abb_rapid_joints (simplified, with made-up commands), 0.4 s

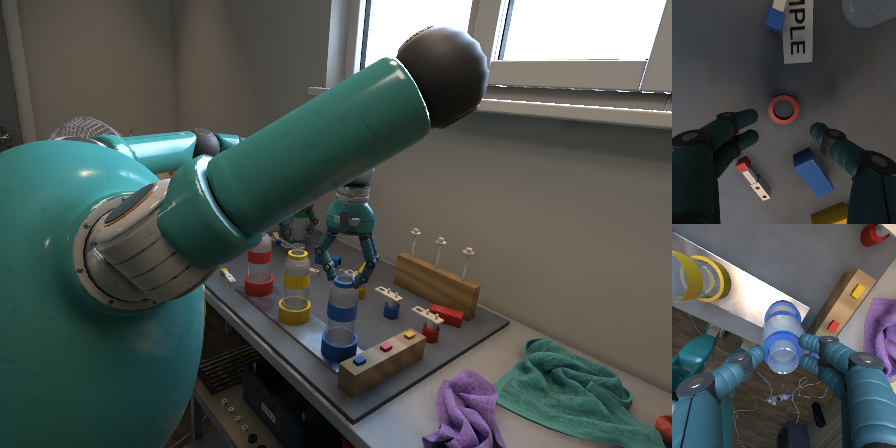R joints 136 64 -115 119 -62 66 -54, 384 -157 187, 0 -2 -100, 51 -86 2, 33, tips 0 -28 145, 12 22 146, -12 22 146. L joints 96 49 -90 48 -75 82 10, 620 307 77, -2 1 -100, 99 -13 -2, 51, tips 0 35 145, 12 -34 147, -12 -33 146. Torso joints 474. Base. Camera -105 -642 510, 65 70 -31, 75 -66 8
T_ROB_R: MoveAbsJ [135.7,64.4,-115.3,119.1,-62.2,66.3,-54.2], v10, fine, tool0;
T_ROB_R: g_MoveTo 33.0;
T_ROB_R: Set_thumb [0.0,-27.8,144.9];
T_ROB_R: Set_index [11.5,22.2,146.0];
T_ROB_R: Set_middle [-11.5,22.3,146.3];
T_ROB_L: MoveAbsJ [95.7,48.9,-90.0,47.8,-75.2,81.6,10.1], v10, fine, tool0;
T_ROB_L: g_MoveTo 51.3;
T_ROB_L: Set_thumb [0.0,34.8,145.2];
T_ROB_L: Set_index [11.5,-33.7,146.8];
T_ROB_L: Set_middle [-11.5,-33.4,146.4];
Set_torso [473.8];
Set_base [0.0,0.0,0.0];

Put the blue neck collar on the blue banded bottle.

T_ROB_R: MoveAbsJ [135.6,64.4,-115.3,119.2,-62.3,66.2,-54.1], v10, fine, tool0;
T_ROB_R: g_MoveTo 18.4;
T_ROB_R: Set_thumb [0.0,-25.3,144.4];
T_ROB_R: Set_index [11.5,19.7,145.5];
T_ROB_R: Set_middle [-11.5,19.3,145.8];
T_ROB_L: MoveAbsJ [95.2,48.8,-90.0,47.7,-75.3,81.1,10.0], v10, fine, tool0;
T_ROB_L: g_MoveTo 47.5;
T_ROB_L: Set_thumb [0.0,31.3,144.7];
T_ROB_L: Set_index [11.5,-30.2,146.3];
T_ROB_L: Set_middle [-11.5,-30.9,145.9];
Set_base [0.0,0.1,0.0];
